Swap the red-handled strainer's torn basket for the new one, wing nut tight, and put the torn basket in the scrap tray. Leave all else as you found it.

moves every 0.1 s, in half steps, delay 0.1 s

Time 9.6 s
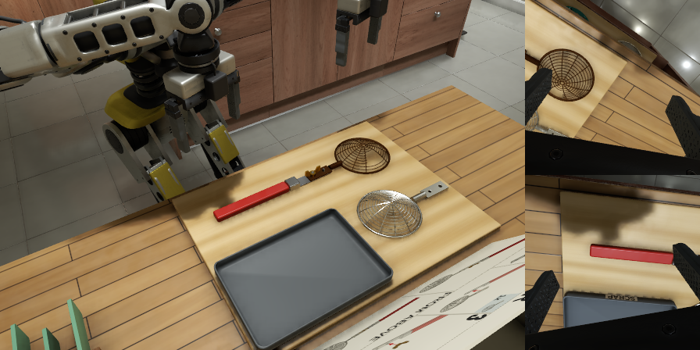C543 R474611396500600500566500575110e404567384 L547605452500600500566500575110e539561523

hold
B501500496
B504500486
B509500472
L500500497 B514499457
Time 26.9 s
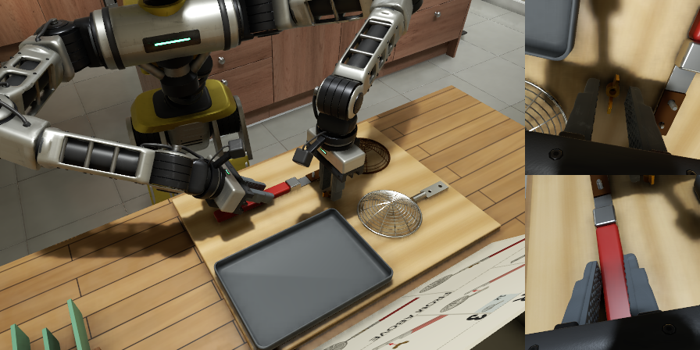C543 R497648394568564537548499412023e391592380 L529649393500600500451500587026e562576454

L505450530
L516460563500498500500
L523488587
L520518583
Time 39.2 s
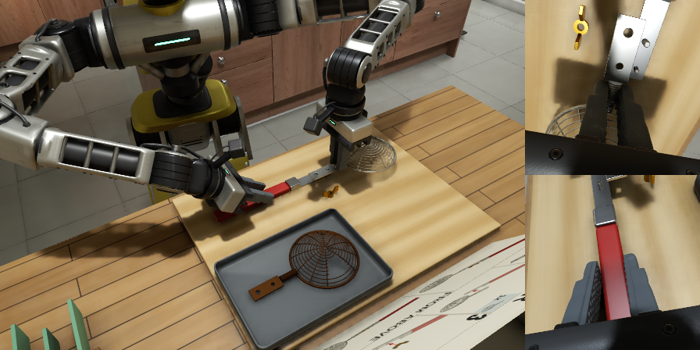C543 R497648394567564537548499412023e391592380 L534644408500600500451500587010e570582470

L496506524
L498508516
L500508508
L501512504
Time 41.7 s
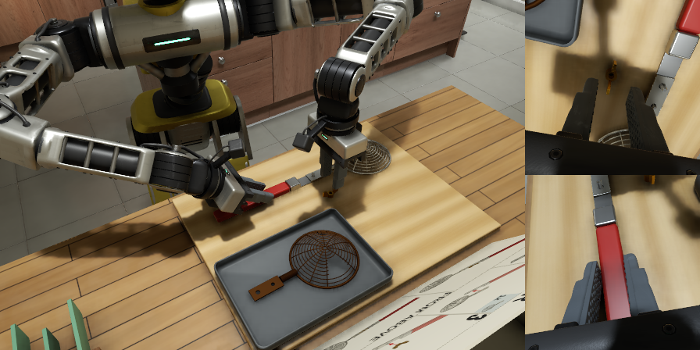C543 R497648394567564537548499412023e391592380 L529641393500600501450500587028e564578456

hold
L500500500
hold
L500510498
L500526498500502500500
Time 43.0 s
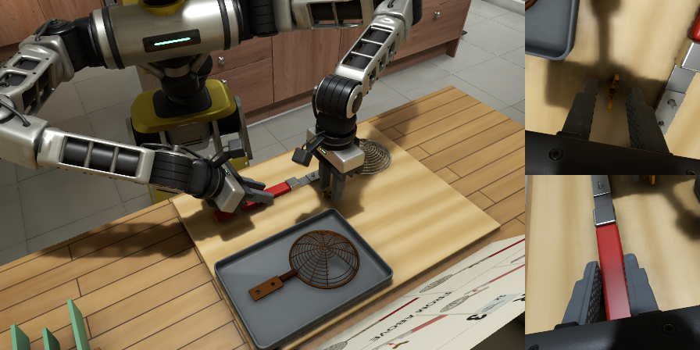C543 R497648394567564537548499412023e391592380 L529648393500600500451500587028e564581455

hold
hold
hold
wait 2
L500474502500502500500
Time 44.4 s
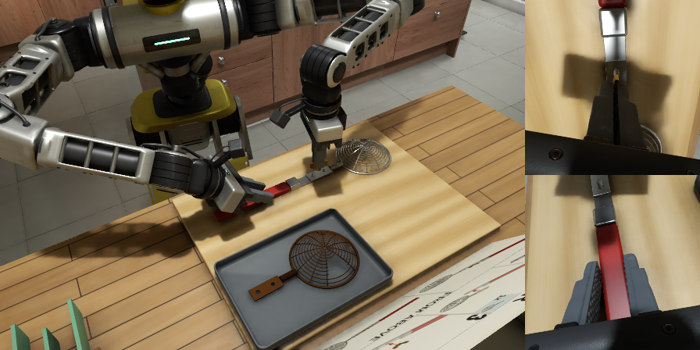C543 R497648394567564537548499412023e391592380 L523642407500600500480500598002e567579463

hold
hold
L492502498
L486504497500500502500
L486506497
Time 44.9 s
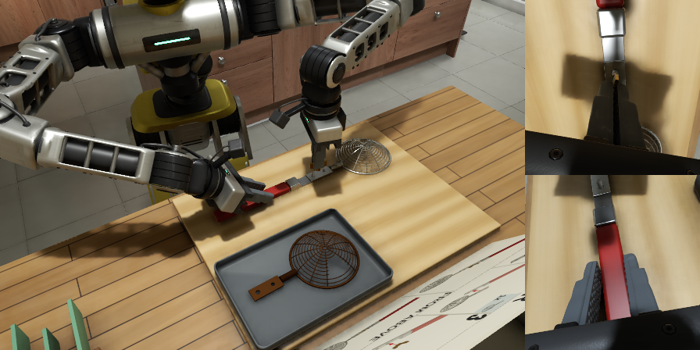C543 R497648394567564537548499412023e391592380 L522643407500600500480500598002e567579462

L492508500
L496510501
L500512500
L500512498
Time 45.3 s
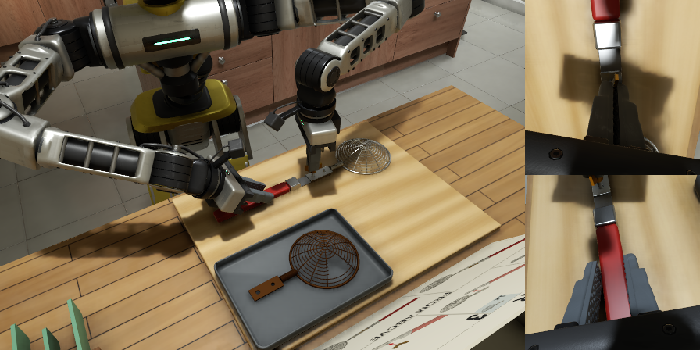C543 R497648394567564537548499412023e391592380 L521644407500600500480500598002e567580462

L500512500500508500500
L500506500500550500500
L500502500500594500500
L500502500500616500500e500504500
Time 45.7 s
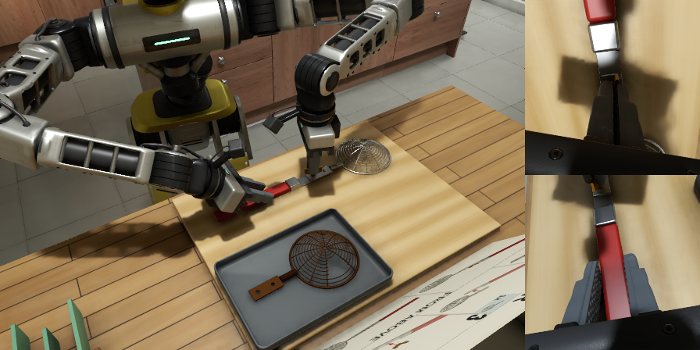C543 R497648394567564537548499412023e391592380 L521646407500600500494500600002e567581461

L500502500500620500500
L500502500500622500500
L500502500500622500500e502506500
L500502498500622500500
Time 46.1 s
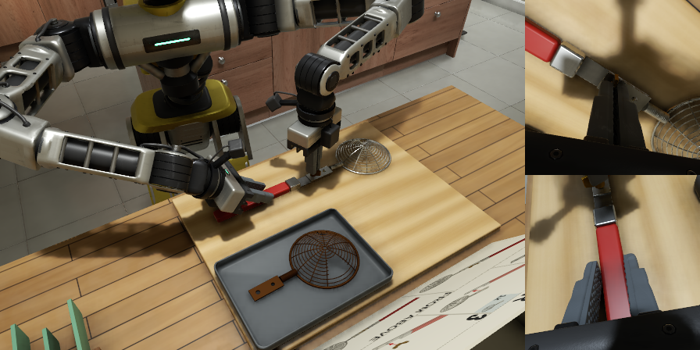C543 R497648394567564537548499412023e391592380 L521646407500600500573500569002e567582461

L500502498500612500500
L500502498500572502500e498498500
hold
L499502498500504500500
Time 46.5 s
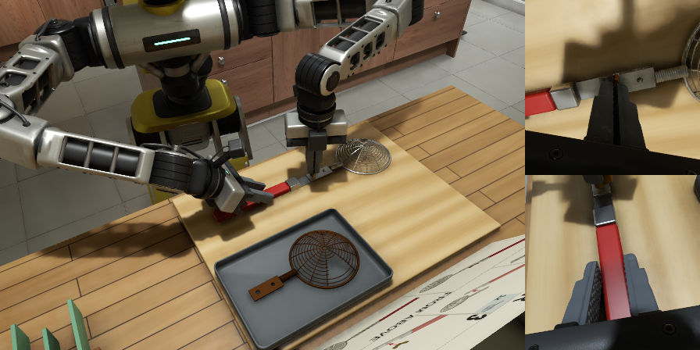C543 R497648394567564537548499412023e391592380 L521646407500600500600500501002e568583462

hold
L499502498500500500538
hold
L500502500
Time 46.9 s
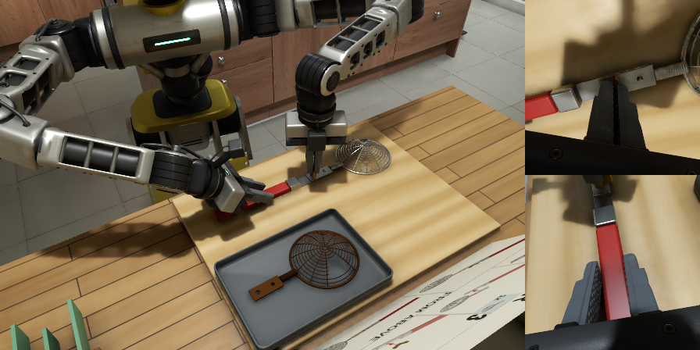C543 R497648394567564537548499412023e391592380 L521646407500600500600500499014e567582461

hold
L503500505500498500500
L510498521500488500500
L518496539500480500500
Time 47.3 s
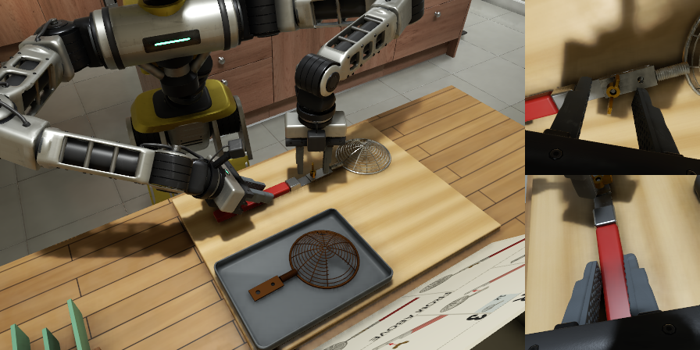C543 R497648394567564537548499412023e391592380 L521646407500600500600500499040e568583462

L528496537500476500500
L536498521500476500500
L537500500500476500500
L536502486502474500500
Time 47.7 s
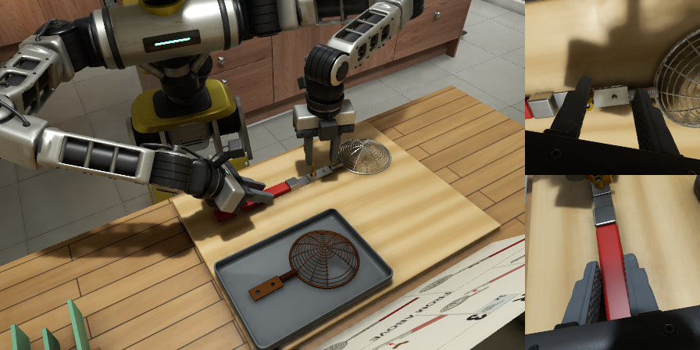C543 R497648394567564537548499412023e391592380 L527645414500600500599500515040e570584471

L528502470502474500500
L516500459500476500500
L499500459499476498500
L482500465499474498500
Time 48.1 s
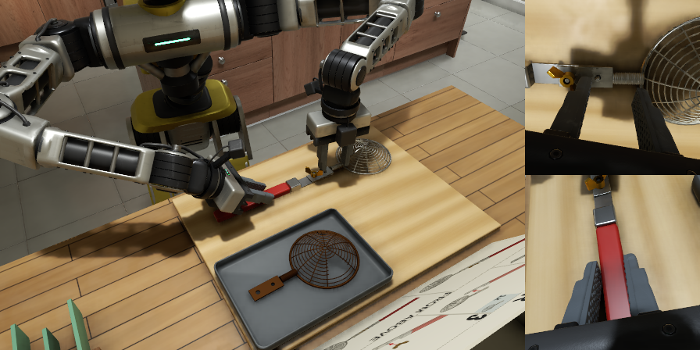C543 R497648393568564536547499412023e391592380 L532646408499600500594501533040e570585469

L468500478500476500500
L461500493500476500500
L458500515500476500500
L459500534500476502500
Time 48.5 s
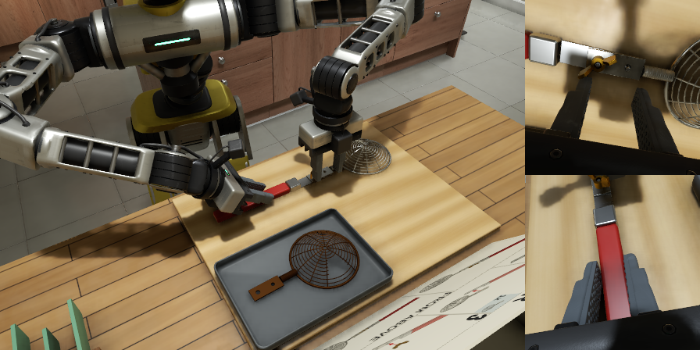C543 R497648393568564536548499412023e391592380 L527646404500600501587500550040e568583462

L469500546500476502500e506492520
L482500549500476500500
L502500544500474500500
L518502535500476500500
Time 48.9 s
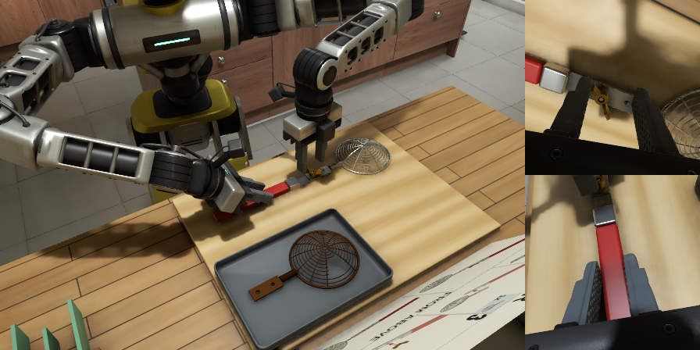C543 R497648394567564537549499413023e391592380 L520645412500600500576500565040e569582465

L533502518500476500500
L540502503502476500500
L541502485502474500500
L535502473502474500500
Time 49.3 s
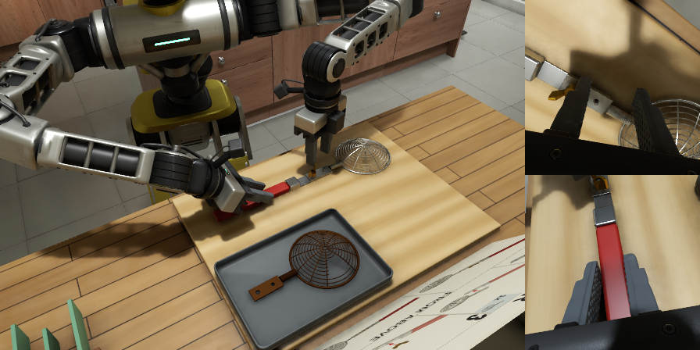C543 R497648394567564537548500412023e391592380 L527646416499600500561500579040e571585473

L519500463500476500500
L497500462500476500500
L479500466499476498500
L467500474499476498500
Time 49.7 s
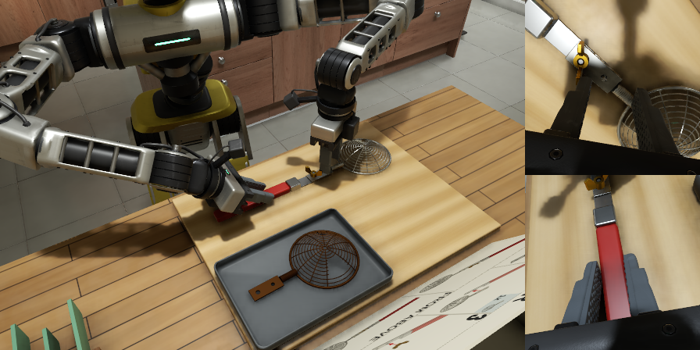C543 R497648393568564536547499412023e391592380 L529646409499600501546500589040e569584467

L455500489498476500500
L447500508500476502500e491488477
L451500523500476502500e493486488
L461500534500476500500
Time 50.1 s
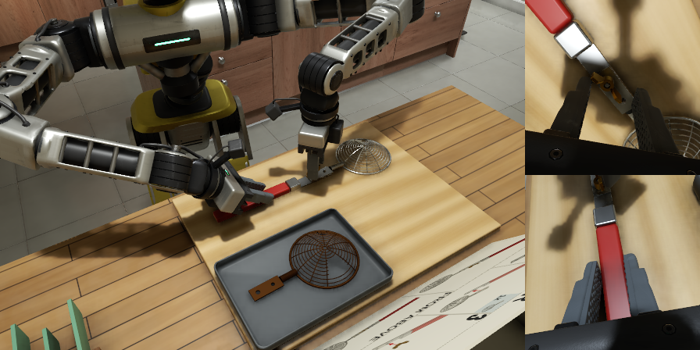C543 R497648393568564537548499412023e391592380 L521646408500600500531500595040e568582462

L481502539500476500500
L499500539500476500500
L521500532502474500500
L536500521502474500500
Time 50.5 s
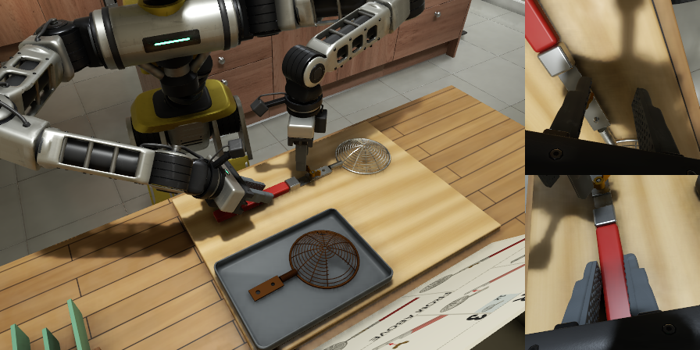C543 R497648394567564537549499413023e391592380 L516646415500600499514501599040e568581464

L544502504500476500500
L545502494500476500500
L532502479500476500500
L515500464500476500500
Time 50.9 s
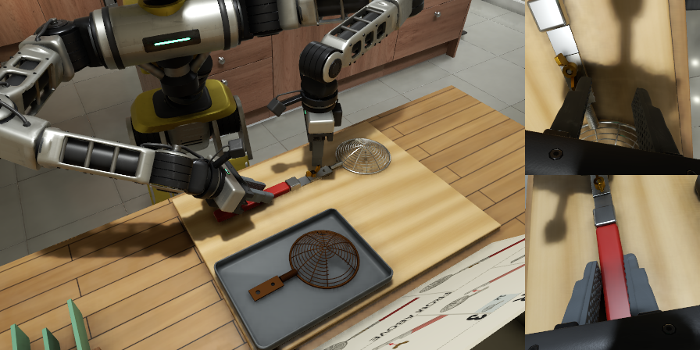C543 R497648394567564537548500412023e391592380 L525646417499600500493500600040e571584472

L496500458500476498500
L479500460500474498500
L463500467498474500500e481482450
L452500478498476500500
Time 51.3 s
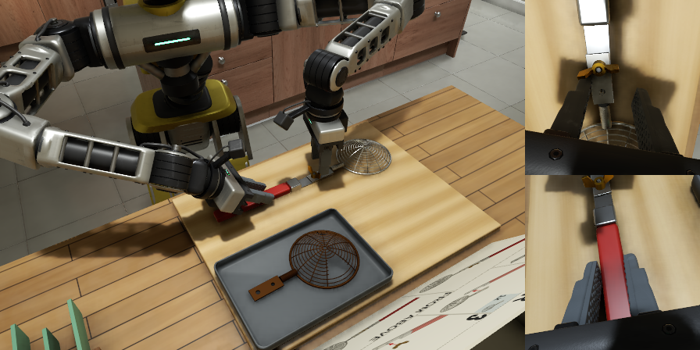C543 R497648393568564536547499412023e391592380 L524646410500600501477499597040e569582465

L448500496500476500500
L454500512500476502500
L467500525500476502500
L482500535500476500500
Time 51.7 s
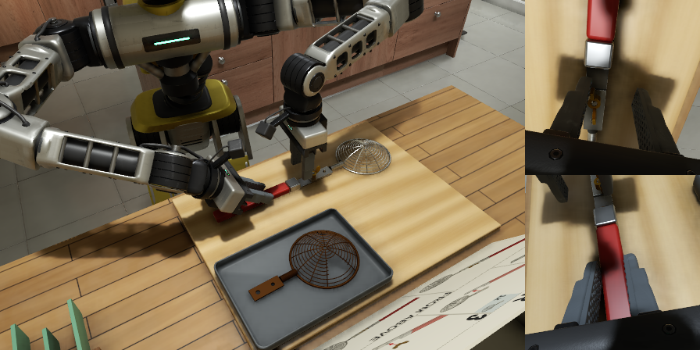C543 R497648393568564537548499412023e391592380 L514646408500600500459500591040e565580458

L502500537500476500500
L523500534500476500500
L537502525500476500500
L544502514502476500500
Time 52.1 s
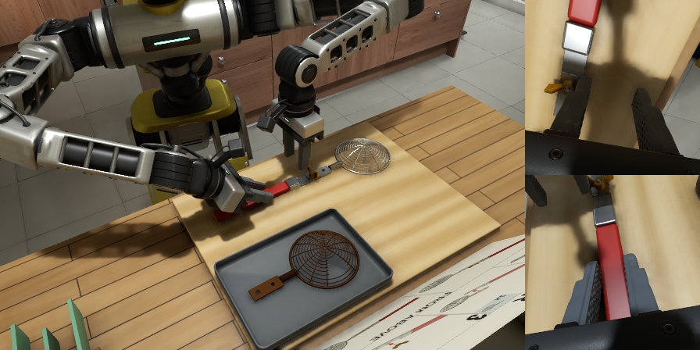C543 R497648394567564537549499413023e391592380 L514646415500600499444500583040e567580463

L538500495502474500500
L528500476500474500500
L513500462500476500500e490488479
L499500452500476500500
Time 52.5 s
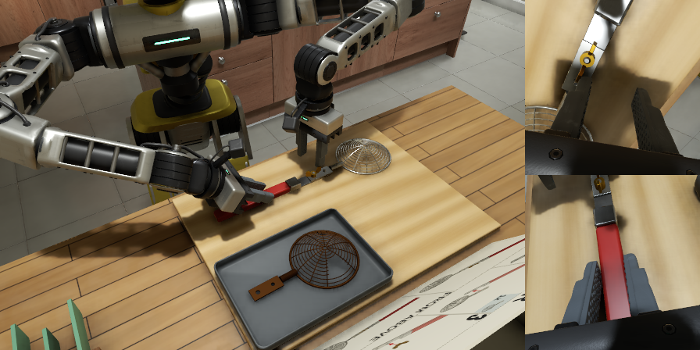C543 R497648394568564536548500412023e391592380 L521646415499600500429499571040e569582468

L483500449500476498500
L468500453500476500500
L460500470498476500500
L465500492498476500500
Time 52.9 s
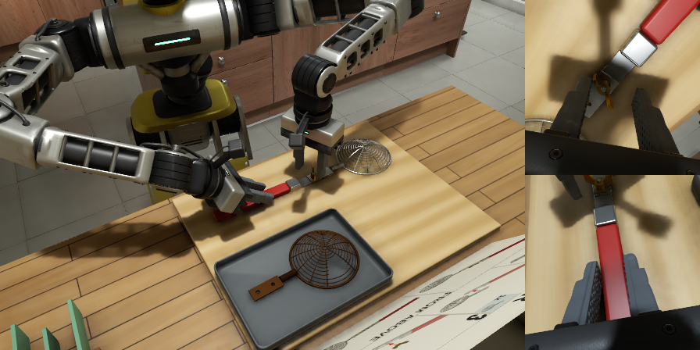C543 R497648393568564536548499412023e391592380 L517646404499600500417499555040e564578456

L504500509
L545500519500496500500
L543502516
L517502506
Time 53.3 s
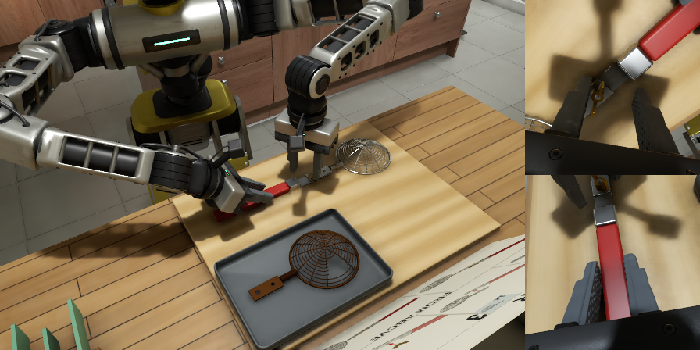C543 R497648393567564537548499413023e391592380 L520646406500600500412500547040e567580461

hold
hold
L502502499500512500482
L503504497500522500460
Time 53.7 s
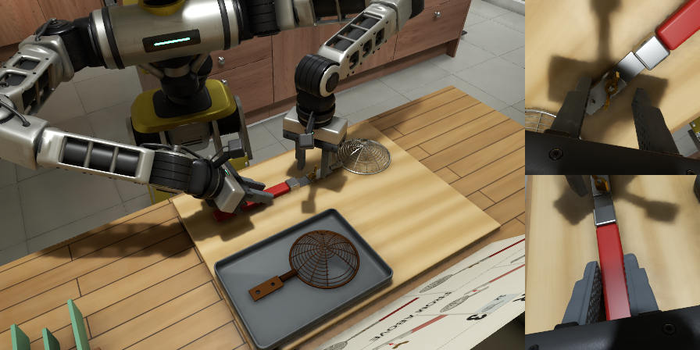C543 R497648393567564537548499412023e391592380 L521646407500600500413500548039e567580461

L501504496500518500500
hold
hold
L500502498500506500500
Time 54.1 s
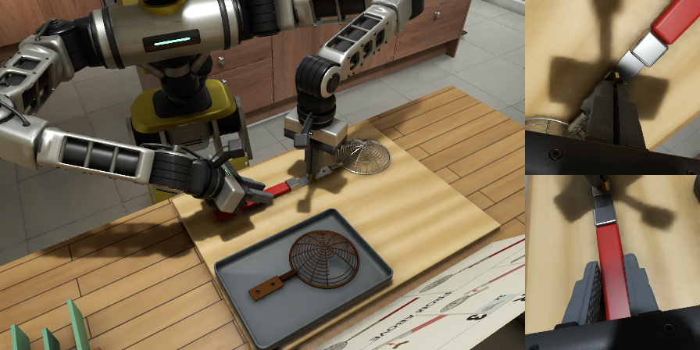C543 R497648393567564537548499412023e391592380 L521646406500600500418500557002e567580461

L500502498500544500500
L500502498500584500500e500500500
L500502498500604502500
L500502498500608502500
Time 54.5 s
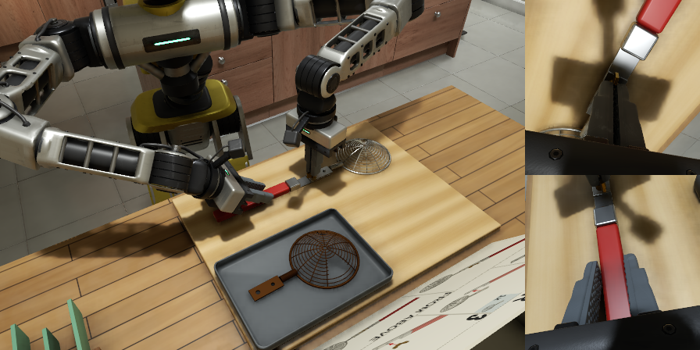C543 R497648393567564537548499412023e391592380 L521646406500600500439500579002e567581461

L500502498500610500500e500504498
L500502498500610500500
L500502498500608502500
L500502498500604502500e500502500
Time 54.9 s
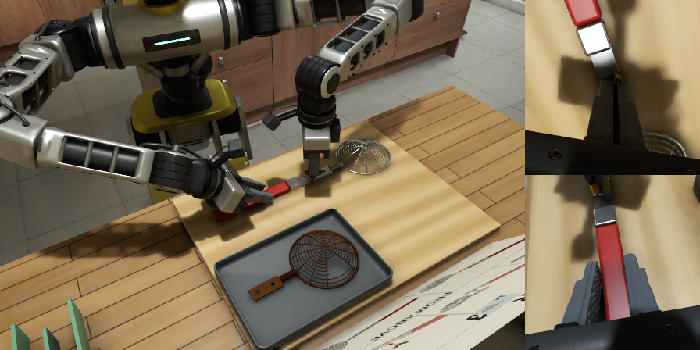C543 R497648393568564537548499412023e391592380 L521646406500600501524499597002e567582461

L500502498500596502500
L500502500500588500500
L500502500500574500500
L498502500500560500500
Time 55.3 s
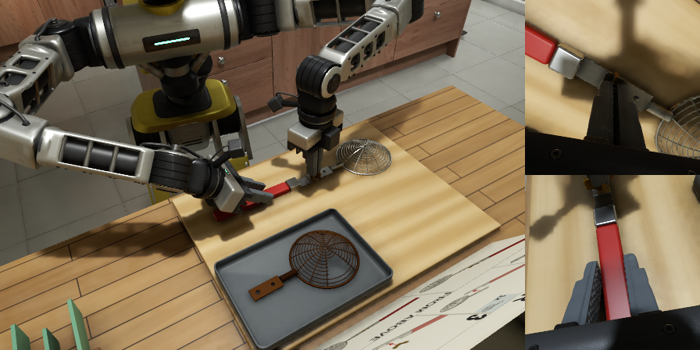C543 R497648394568564536547499412023e391592380 L521646406500600500578500563002e567583461

L498502500500536500500
hold
L500502500500508502500
hold
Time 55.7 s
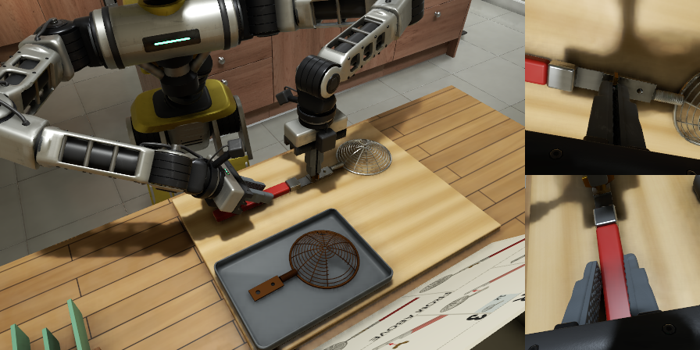C543 R497648394568564536547499412023e391592380 L521647406500600500588500547002e567583461

hold
R500502502 L498502500500504500527
R500500502500496500527 L498498500
L500474500
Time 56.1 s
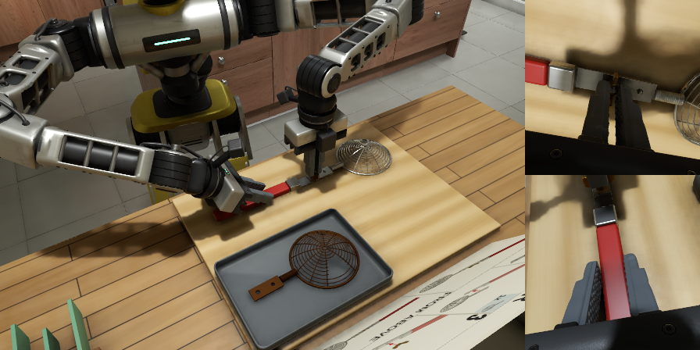C543 R497648394568564536548499412023e391592380 L521647406500600500589501546023e567583461

R499496498 L500444502500502500540
R484482490 L496422507500502500540e496466509
R465462484500500500540 L492410517500500500540e493458513
R457436490500500500540 L486404525
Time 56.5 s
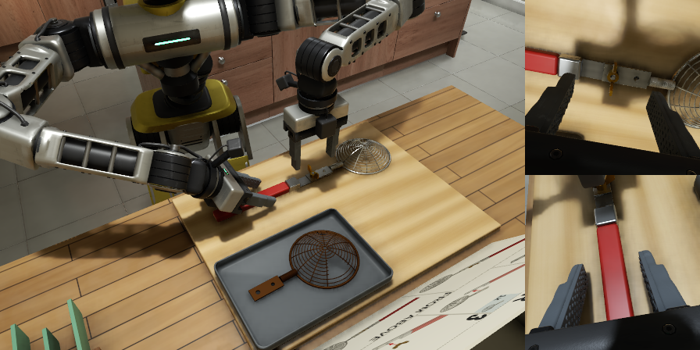C543 R495646392567564537549500413065e387590380 L521634407499600500589501545070e567577463

R460418503500500500520 L482408531
R471410518 L486428525
R477414527 L490448518
R484428525 L496474509
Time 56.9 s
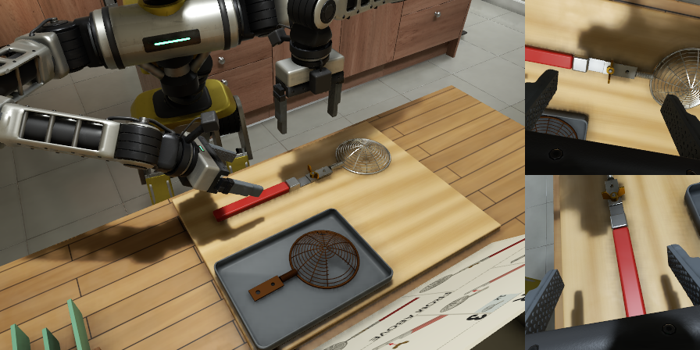C543 R488631393567564537548499413100e380583382 L518618412499600499589501545099e566572466

R490448518 L499492504
R496472509e496478507
R499492504
hold
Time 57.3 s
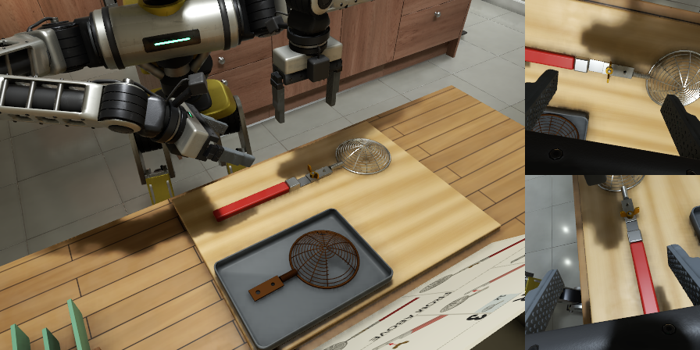C543 R485619397567564537548499413100e377576385 L517614414499600500589501545099e566571466

hold
hold
hold
hold
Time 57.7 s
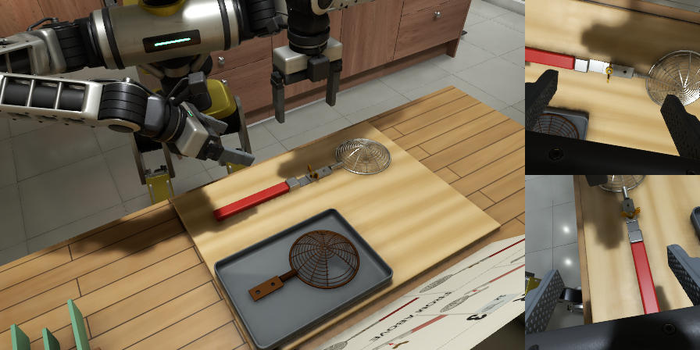C543 R485619397567564537549500413100e377575385 L517614414499600500589501545099e566571466

hold
hold
hold
hold
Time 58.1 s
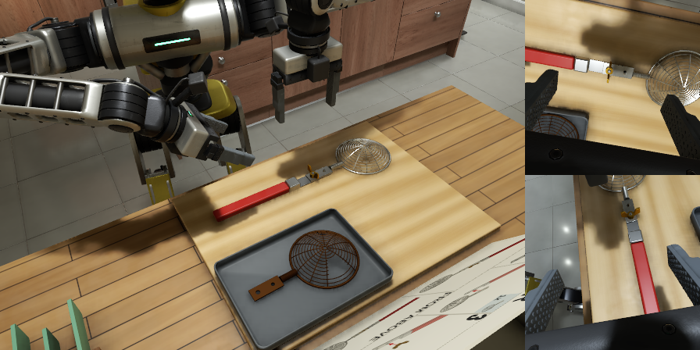C543 R485619397567564537549499413100e377575385 L517614414499600500589501545099e566571466

done
